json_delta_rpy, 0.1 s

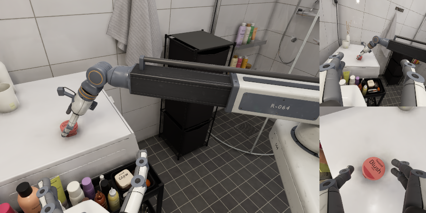R 862 -104 900, 56 12 -82, 34 -94 9, 87, tips 0 -53 146, 12 51 147, -12 51 147. L 566 187 1108, 53 -85 -7, -83 -53 16, 126, tips 0 75 145, 12 -74 147, -12 -74 147. Camera 440 346 1378, 16 -79 -59, -97 -23 5

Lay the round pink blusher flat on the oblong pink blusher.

{"right": {"position": {"x": -7.6, "y": -1.3, "z": 12.6}, "grip": 0.71}}
